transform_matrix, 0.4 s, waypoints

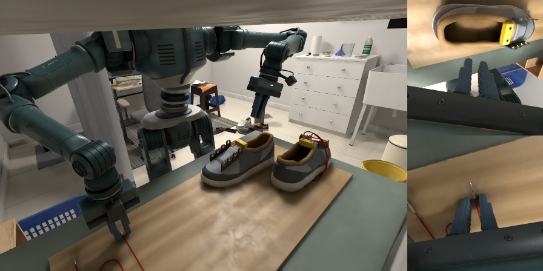R 424 -359 28, 0 2 -100, -13 99 2, 15. L 348 151 181, -2 -34 -94, -16 -93 34, 12. Base. Camera 832 -354 447, -77 46 -45, 53 85 -6
right matrix: -0.992 -0.129 0.002 0.424 -0.129 0.991 0.020 -0.359 -0.005 0.019 -1.000 0.028; gripper: 0.015
left matrix: 0.986 -0.165 -0.016 0.348 -0.160 -0.926 -0.342 0.151 0.042 0.340 -0.940 0.181; gripper: 0.012
base: 0.000 0.000 0.000

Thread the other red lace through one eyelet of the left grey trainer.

right matrix: -0.992 -0.129 0.003 0.424 -0.129 0.991 0.019 -0.359 -0.005 0.019 -1.000 0.022
